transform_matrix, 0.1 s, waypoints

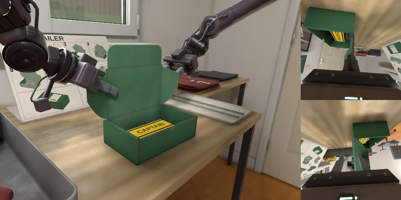R 497 -167 141, 2 86 -50, -100 2 0, 45. L 492 49 140, -3 -86 -51, 100 -3 -1, 3. Base. Camera 78 354 276, 64 -70 -30, -73 -68 4
right matrix: -0.013 -1.000 0.019 0.497 -0.503 0.023 0.864 -0.167 -0.864 0.002 -0.503 0.141; gripper: 0.045
left matrix: 0.009 0.999 -0.032 0.492 0.506 -0.032 -0.862 0.049 -0.863 -0.008 -0.506 0.140; gripper: 0.003
base: 0.000 0.000 0.000

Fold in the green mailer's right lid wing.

right matrix: -0.012 -1.000 0.018 0.488 -0.536 0.021 0.844 -0.142 -0.844 0.001 -0.536 0.141
left matrix: 0.003 1.000 -0.017 0.493 0.504 -0.016 -0.864 0.046 -0.864 -0.006 -0.504 0.141; gripper: 0.000
